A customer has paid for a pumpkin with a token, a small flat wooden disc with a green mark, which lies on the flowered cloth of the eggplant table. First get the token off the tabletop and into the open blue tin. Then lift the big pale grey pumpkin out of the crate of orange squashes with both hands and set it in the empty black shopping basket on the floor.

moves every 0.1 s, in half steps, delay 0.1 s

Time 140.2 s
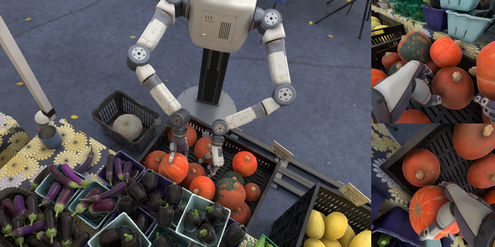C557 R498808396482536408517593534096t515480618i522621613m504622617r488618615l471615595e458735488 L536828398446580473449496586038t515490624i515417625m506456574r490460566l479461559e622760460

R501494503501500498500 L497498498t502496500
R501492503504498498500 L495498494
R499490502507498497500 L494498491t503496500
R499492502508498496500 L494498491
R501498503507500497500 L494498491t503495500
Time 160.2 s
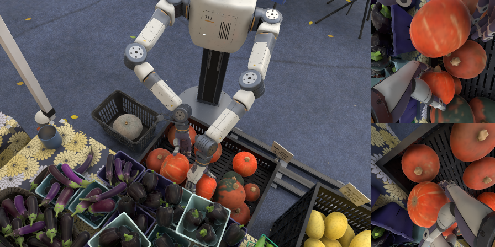C557 R503805399488530405515595528096t515463606i521630607m504631608r488631604l470624585e455735489 L532811374548583473585463538096t516509624i522396625m504392625r488397622l472401605e579734453

hold
hold
hold
hold
L501500498
L501502498t498446499r501508501
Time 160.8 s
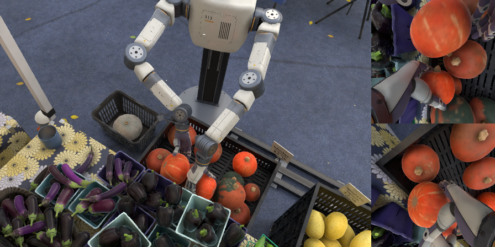C557 R503805399488530405515595528096t515463606i521630607m504631608r488631604l470624585e455735489 L532811374548583473585463538096t516509624i522396625m504392625r488397622l472401605e579734454

L501504498
L501506498
L503506499
L503506499
L503506499
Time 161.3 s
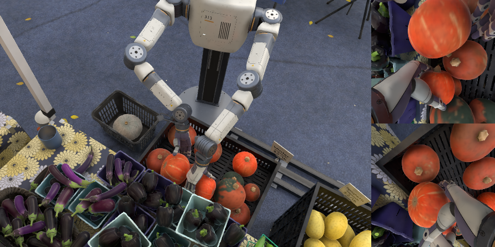C557 R503805399488530405515595528096t515463606i521630607m504631608r488631604l470624585e455735489 L532812374548583473585463538096t516509624i522396625m504392625r488397622l472401605e577736454

L503506499
L504506498
L502506497
L504506498
L504504498
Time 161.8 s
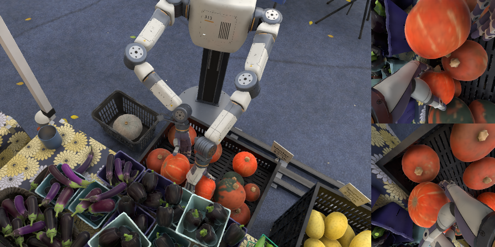C557 R503805399488530405515595528096t515463606i521630607m504631608r488631604l470624585e455735489 L531814374548583473585463538096t515509624i522396625m504392625r488397622l472401605e575738456

Ri499488506
hold
hold
hold
hold
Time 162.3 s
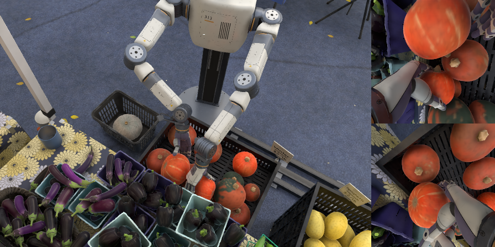C557 R503805399488530405515595528096t515463606i520629607m504631608r488631604l470624584e455735489 L532815374548583473585463538096t515509624i522396625m504392625r488397622l472401605e575738456

hold
L502502501
Ri501490507 L500504500
L499506502t498446498m502515500r501509502
L499506502
R500500500500500500500 L500496500
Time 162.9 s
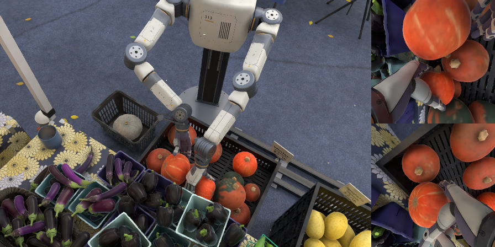C557 R503805399488530405515595528096t515463606i521630607m504631608r488631604l470624584e455735489 L531815374548583473585463538096t514509624i522396625m504392625r488397622l472401605e573739457

L503496499500500500500
Ri499490506 Lt502446499i496525504
Ri499491505
hold
Lt503446499m502515501r501509502
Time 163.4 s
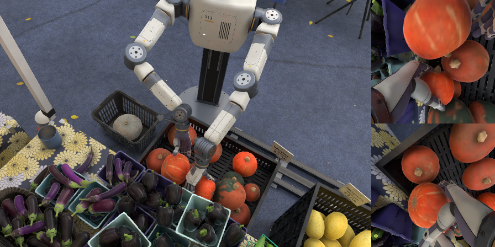C557 R503806400488531406515595529096t515463606i521629608m504631608r488631604l470624584e455735490 L531815374548583473585463538096t513509624i522396625m505392624r488397622l472401605e574739456

L503500499t502454501i497521504m501513501r501508502
Ri499492505 L504502501t500481504i498509503m501505501r500503501
Ri499492504 L504502501t499501500i500499500m500499500r500499500l500499500
Lt500503499i500497499m500497498r500497499l500497498
Lt500503499i500497499m500497498r500497499l500498499
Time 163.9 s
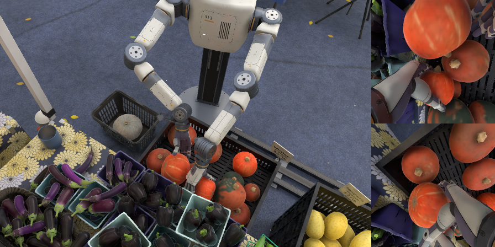C557 R503806400488531406515595529096t515463606i521629607m504631608r488631604l470624584e455735490 L532815374548583473585463538096t514511623i523394624m504390624r488395622l472400604e575739456

Ri500492504
Lm500499499l500500499
Ri500493505 L502500501i499500500
Ll500500499
Ll500500499
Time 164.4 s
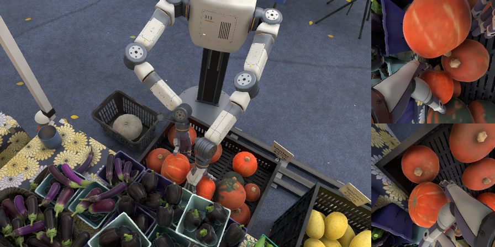C557 R503805400488531406515595529096t515463606i521629607m504631608r488631604l470624584e455735490 L532815374548583473585463538096t513513622i523391623m504387622r487392621l473403606e575739456

Li499501500l499496498
Ri499492505 Lm500501500
Lt500501499i499500499m500499499r501499499l499494497
Lt501506496i498494495m500496497r501494496l499490495
Li498493495m500495497r501493496l500490494e506506502
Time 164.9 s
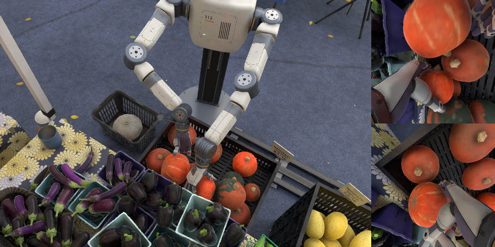C557 R503805400488531406515595529096t515463606i521630607m504631608r488631604l470624584e455735490 L532815374548583473585463538096t514515622i522390622m504386621r488390620l473401605e575739456

Lt501506497i498494495m500498499r500494496l499487492
Ri500492505 Lt499503498i500498499m500501501r499497499
L501500498t499501499i501500501
Li501501502l499497498
hold
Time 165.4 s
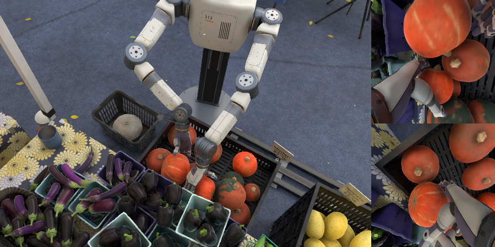C557 R503805400488531406515595529096t515463606i521630607m504631608r488631604l470624584e455735490 L532815374548583473585463538096t513520618i521385619m504385620r487384617l472388597e576739456

Lt502501500
hold
hold
Ri501492505
hold
L499502502
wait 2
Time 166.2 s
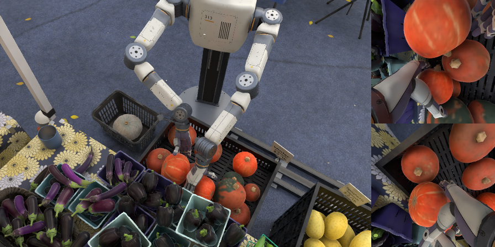C557 R503805400488531406515594529096t515463606i521630607m504631608r488631604l470624584e455735490 L532815374548583473585463538096t515521618i521386619m504385620r487384617l472388597e576739456

Ri500491505
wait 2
L496482502
L493464507501498503500
L494450508500492507500
Ri500491506 L499450509500488510500
